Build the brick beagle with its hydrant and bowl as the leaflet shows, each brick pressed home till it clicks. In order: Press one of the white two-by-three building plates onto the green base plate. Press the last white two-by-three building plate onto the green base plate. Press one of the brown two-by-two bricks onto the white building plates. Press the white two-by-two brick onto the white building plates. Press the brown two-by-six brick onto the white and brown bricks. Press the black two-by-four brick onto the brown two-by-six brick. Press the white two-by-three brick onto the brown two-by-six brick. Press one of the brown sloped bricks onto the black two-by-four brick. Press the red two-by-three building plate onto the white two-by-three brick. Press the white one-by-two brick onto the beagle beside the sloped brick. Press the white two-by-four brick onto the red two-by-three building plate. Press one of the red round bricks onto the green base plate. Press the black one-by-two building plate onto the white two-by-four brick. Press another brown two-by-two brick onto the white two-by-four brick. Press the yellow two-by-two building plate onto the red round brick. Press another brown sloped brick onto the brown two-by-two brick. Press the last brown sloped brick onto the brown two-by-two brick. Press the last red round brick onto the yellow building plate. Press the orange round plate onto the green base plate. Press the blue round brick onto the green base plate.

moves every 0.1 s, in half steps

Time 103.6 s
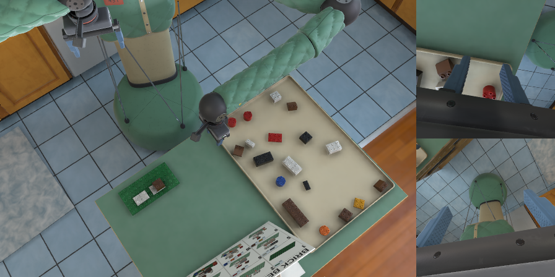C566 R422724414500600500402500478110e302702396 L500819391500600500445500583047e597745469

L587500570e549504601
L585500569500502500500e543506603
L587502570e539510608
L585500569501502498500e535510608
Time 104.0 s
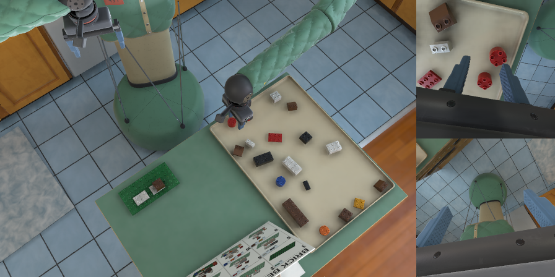C566 R422724414500600500402500478110e302702396 L519818406499600499446500584047e608747495

L583500568503504499500e527508605
L585502569e524508612
L583502568500502500500e516510610
L583502568
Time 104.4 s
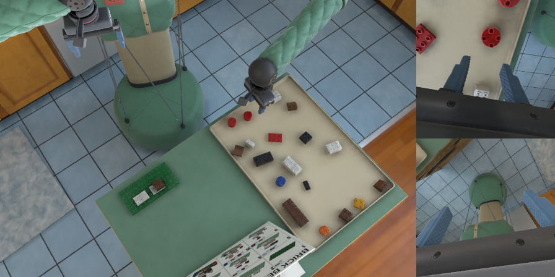C566 R422725414500600500402500478110e302702395 L538819421499600500448500585047e613749521

L579504564
L568512555501502498500
L555518544
L533522528
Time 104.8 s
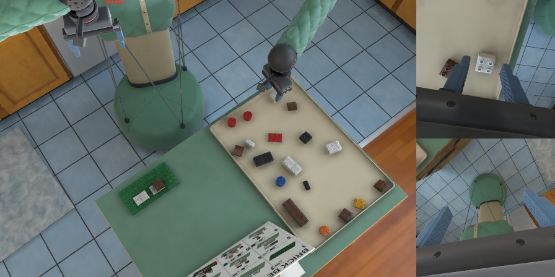C566 R422724414500600499402500478110e302702395 L551820432500600500449500586047e614751543

L516526514
L505520504
L499510502
hold
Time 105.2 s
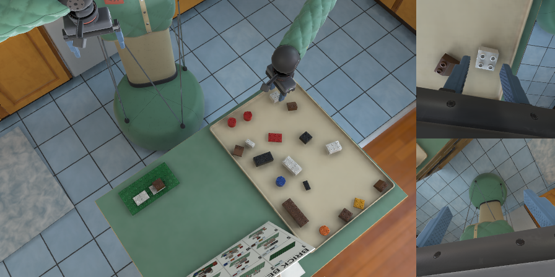C566 R422724414500600500402500478110e302702395 L555825435500600500449500586047e613752545

hold
hold
hold
hold
L494500499
